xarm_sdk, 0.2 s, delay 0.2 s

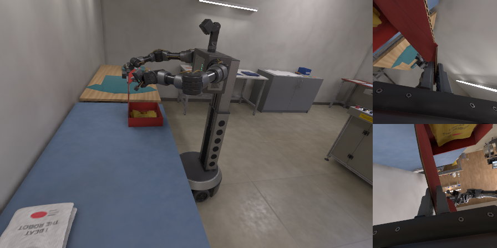R 656 -182 244, 0 94 -34, -100 0 0, 8. L 619 113 350, 47 -83 -31, 54 0 84, 7. Base. Camera 622 1415 714, -27 -84 -46, -96 24 12
right.set_servo_cartesian([655.7, -182.1, 244.3, 180.0, 70.1, -90.0])
right.set_gripper_position(65)
left.set_servo_cartesian([619.0, 113.1, 349.8, 110.2, 26.6, 39.0])
left.set_gripper_position(57)
base.move(0.0, 0.0, 0.0)

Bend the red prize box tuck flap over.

right.set_servo_cartesian([656.4, -181.9, 243.7, 179.8, 70.2, -90.2])
right.set_gripper_position(71)
left.set_servo_cartesian([615.7, 113.8, 334.5, 100.1, 14.0, 35.8])
left.set_gripper_position(77)
